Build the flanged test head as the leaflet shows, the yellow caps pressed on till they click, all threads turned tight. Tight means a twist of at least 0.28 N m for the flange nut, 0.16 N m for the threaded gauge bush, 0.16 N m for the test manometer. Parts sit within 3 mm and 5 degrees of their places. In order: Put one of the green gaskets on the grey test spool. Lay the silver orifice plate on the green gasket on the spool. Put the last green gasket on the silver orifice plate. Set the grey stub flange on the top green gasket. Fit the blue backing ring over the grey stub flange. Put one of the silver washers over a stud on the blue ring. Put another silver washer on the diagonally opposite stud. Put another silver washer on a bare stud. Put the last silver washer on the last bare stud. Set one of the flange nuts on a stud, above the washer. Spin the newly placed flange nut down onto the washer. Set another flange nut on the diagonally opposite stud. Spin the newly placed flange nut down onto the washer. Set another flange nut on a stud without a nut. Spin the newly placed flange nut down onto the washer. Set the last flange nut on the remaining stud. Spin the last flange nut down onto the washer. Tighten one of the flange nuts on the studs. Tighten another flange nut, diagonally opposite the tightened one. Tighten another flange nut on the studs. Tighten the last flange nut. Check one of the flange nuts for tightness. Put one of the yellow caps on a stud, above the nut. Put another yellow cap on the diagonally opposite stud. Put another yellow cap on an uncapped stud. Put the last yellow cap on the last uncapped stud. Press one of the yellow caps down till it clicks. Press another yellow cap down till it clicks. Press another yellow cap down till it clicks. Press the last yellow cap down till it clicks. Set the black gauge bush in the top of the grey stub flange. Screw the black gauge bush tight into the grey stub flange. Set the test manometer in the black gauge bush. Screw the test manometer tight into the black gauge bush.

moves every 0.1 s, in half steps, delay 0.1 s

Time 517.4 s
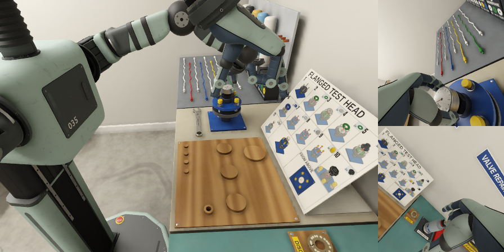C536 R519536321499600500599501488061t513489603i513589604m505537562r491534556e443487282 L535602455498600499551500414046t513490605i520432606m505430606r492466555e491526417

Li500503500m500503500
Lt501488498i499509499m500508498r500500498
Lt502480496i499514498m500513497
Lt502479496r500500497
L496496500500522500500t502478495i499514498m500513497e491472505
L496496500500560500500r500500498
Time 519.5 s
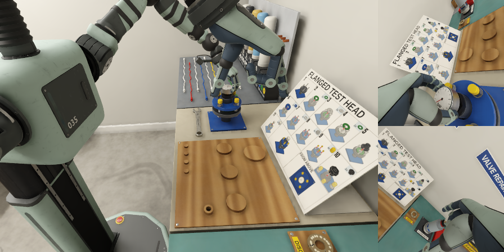C536 R519536321499600500599501488061t513489603i513589604m505537562r491534556e443487282 L534602456498600499433499574042t513488605i521434605m506433605r492464547e464513461

L500496500499608497500
L500498500499592497500
L500498500500552500500
hold
hold
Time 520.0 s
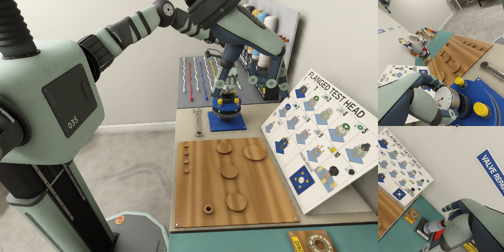C536 R519536321499600500599501488061t513489603i513589604m505537562r491534556e443487282 L534602456499600499490500600042t514488605i521434605m506433605r492464547e473528461

hold
Lt499486498i499508499m500507499
Lt500498500i500501500m500501500
Lt500501500i500499500m500499500
hold
Lt500501500
Lt500501500i499500500m500499500
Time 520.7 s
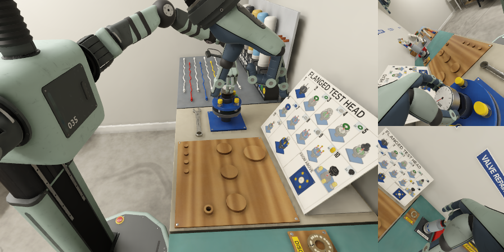C536 R519536321499600500599501488061t513489603i513589604m505537562r491534556e443487282 L534602456499600499490501599046t514490605i521431605m506430605r492464547e473528461

Lt500504500i500497500m500496500
Lt499507500i499493500m500492500r500501503
L496498499i499492500m500494500r500502505
Lt499504500i499496500m499498500r500502505
L495496496500484500500t499501500i499500500r500501505
L495496496500444500500
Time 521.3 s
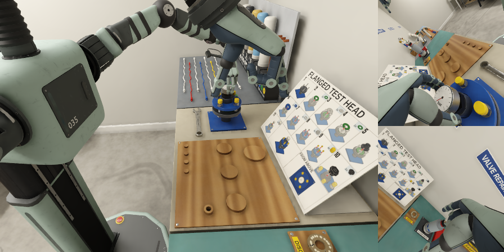C536 R519536321499600500599501488061t513489603i513589604m505537562r491534556e443487282 L534602456498600499488501599060t513496605i520424606m505424605r492466552e472526461

L497496497502410501500m500501500r500500503
L494496498502396501500e452424500
L494496498503394499500
L496498499502394501500
L498500499502394501500
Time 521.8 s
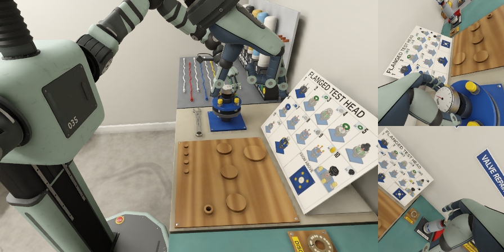C536 R519536321499600500599501488061t513489603i513589604m505537562r491534556e443487282 L534602456498600499418499557059t513496605i520425606m505425605r492467555e461508460

L499500497504394501500
L499498497504394501500e514468454
L499496497503394499500
L499498497503394499500
L501498498502394501500
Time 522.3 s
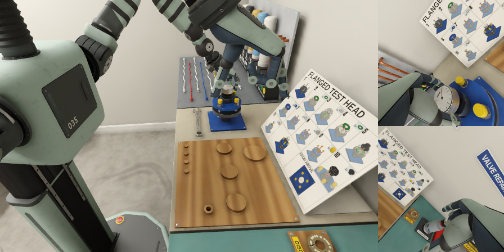C536 R519536321499600500599501488061t513489603i513589604m505537562r491534556e443487282 L534602456498600499407498463059t513496605i520425606m505425605r492467556e466500447

L501498498502394501500
L500498500502394501500
L500498500502394501500
L500498500502394501500
L498498499504394501500
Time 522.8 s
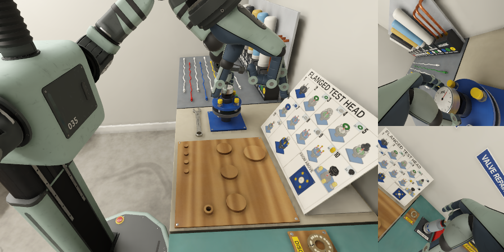C536 R519536321499600500599501488061t513489603i513589604m505537562r491534556e443487282 L534602455498600499478499403059t513496605i520425606m505425605r492467556e482508427

L497498501504396501500
L498500499502410501500
L499500497501448498500
hold
hold
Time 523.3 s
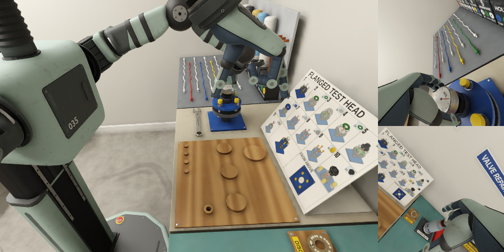C536 R520536321499600500599501488061t513489603i513589604m505537562r491534556e443487282 L535602455499600500548500412059t513496605i520425606m505425605r492467556e490523418

Lt500499500i500501500m500502500
Lt500496500i500504500m500505500
hold
Lt500496500i500504500m500505500
Lt500497500i500504500m500505500
